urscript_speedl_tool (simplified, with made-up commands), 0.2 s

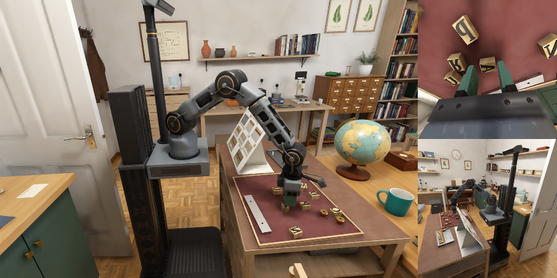R 288 512 625, 1 100 0, -24 0 -97, 40. Base. Camera 574, -1 38 93, 100 3 0

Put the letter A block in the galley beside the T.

speedl(in_tool([0.004, 0.000, 0.051, 0.00, 0.00, 0.00]), a=5)
rq_move(146)
set_base([0.000, 0.000, 0.00])
